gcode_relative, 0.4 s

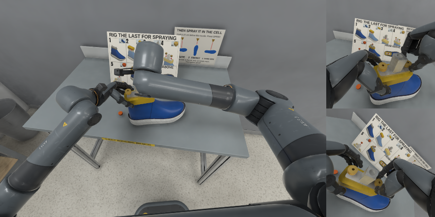R 553 21 207, 0 -1 -100, 100 -3 0, 11, tips 16 26 124, 25 62 126, 6 45 64, -14 43 56. L 542 107 167, 10 -70 -71, -99 -14 0, 74, tips 17 -1 123, 28 -91 124, 6 -93 125, -17 -93 121. Base. Head -4 51. Camera 126 -6 594, 63 -4 -78, -7 -100 0

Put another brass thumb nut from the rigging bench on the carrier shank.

T1 G91 G1 X0.0 Y0.0 Z0.0 A0.0 B0.0 C0.0 S15.3
T1 M100 (thumb) -0.9 -5.2 0.2
T1 M100 (index) 0.2 5.2 0.5
T2 G91 G1 X0.0 Y0.0 Z0.0 A0.0 B0.0 C0.0 S59.0
T2 M100 (thumb) 0.2 -7.5 0.1
T2 M100 (index) -0.8 8.4 0.0
T2 M100 (middle) 0.0 6.8 0.0
T2 M100 (ring) 0.6 7.0 -0.1
